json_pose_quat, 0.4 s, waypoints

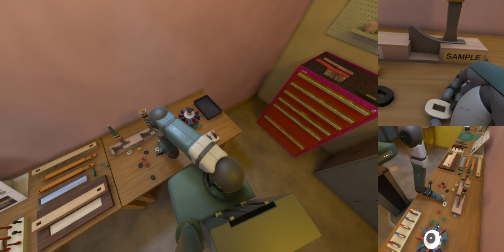R 465 250 -2, 10 56 -82, 99 -17 0, 20, tips 17 22 106, 17 70 107, 6 44 74. Base. Camera 5 150 978, 51 -18 -84, -33 -94 0
{"arm": {"position": [0.465, 0.250, -0.002], "rotation": [0.193, -0.730, -0.615, -0.228], "gripper": 0.020, "thumb": [0.017, 0.022, 0.106], "index": [0.017, 0.070, 0.107], "middle": [0.006, 0.044, 0.074]}, "base": [0.000, 0.000, 0.000]}

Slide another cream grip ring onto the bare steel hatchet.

{"arm": {"position": [0.466, 0.251, -0.002], "rotation": [0.209, -0.735, -0.588, -0.263], "gripper": 0.011, "thumb": [0.017, 0.027, 0.106], "index": [0.018, 0.062, 0.108]}}
